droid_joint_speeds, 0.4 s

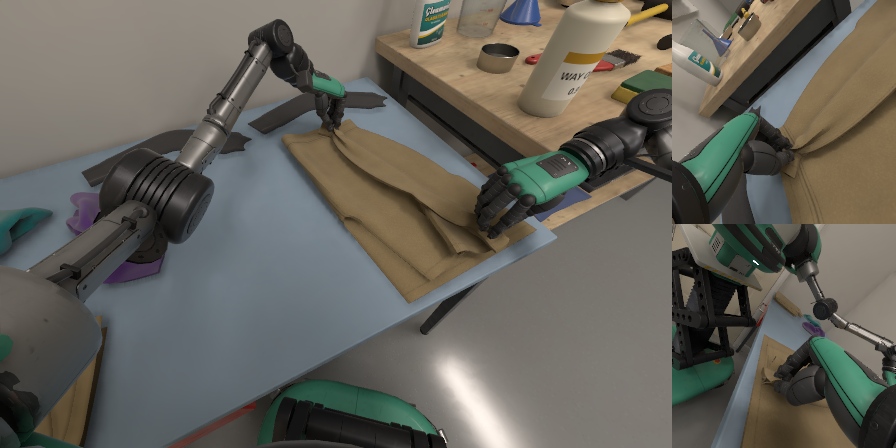R joints 59 45 -41 85 119 -102 -85, 453 -171 849, -20 32 -93, -48 79 38, 0, tips 14 35 124, 21 48 125, 4 51 127, -13 47 121, -28 49 110. L joints 75 15 -28 49 54 -75 -43, 720 160 835, 5 4 -100, -62 79 1, 0, tips 18 -43 124, 22 -56 127, 4 -48 126, -12 -47 122, -27 -48 110. Torso joints 172. Base. Head 12 42. Camera 173 18 1204, 56 15 -81, 20 -98 -4

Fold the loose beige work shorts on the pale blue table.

[0.06, 0.04, 0.07, 0.26, 0.09, 0.05, 0.29, 1.00, 0.000, 0.000, 0.000, 0.000, 0.000, 0.000, 0.000, 0.000, 0.000, 0.000, 0.000, 0.000, 0.000, 0.000, 0.000, -0.02, 0.09, 0.03, 0.22, 0.01, -0.13, 0.12, 1.00, 0.000, 0.000, 0.000, 0.000, 0.000, 0.000, 0.000, 0.000, 0.000, 0.000, 0.000, 0.000, 0.000, 0.000, 0.000, 0.001, 0.000, 0.000, 0.000, 0.00, 0.00]
